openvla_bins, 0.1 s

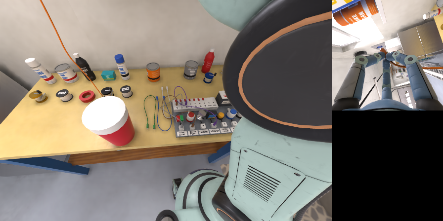R -326 -400 194, -88 -36 32, -33 93 15, 4, tips 0 -16 147, 9 -1 142, -7 0 142. Base. Head -5 55. Camera 639, 0 -57 -82

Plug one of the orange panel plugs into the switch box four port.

121 134 140 126 131 124 7 128 128 128 128 128 128 128 128 128 128 128 128 128 128
